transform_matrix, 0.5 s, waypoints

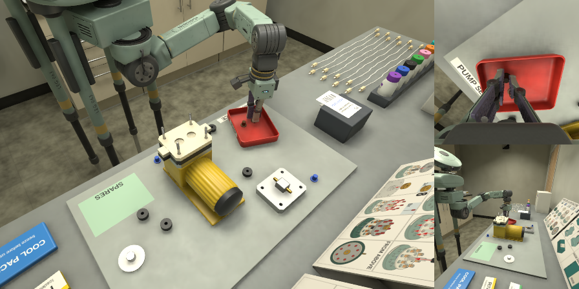R 626 101 40, 0 0 -100, 72 -69 0, 9. Base. Camera 879 -473 574, -38 56 -74, 81 58 2
matrix: 0.694 0.720 -0.004 0.626 0.720 -0.694 -0.001 0.101 -0.004 -0.002 -1.000 0.040; gripper: 0.009
base: 0.000 0.000 0.000

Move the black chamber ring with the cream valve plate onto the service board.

matrix: 0.702 0.712 -0.002 0.626 0.712 -0.702 0.003 0.101 0.001 -0.003 -1.000 0.040; gripper: 0.020
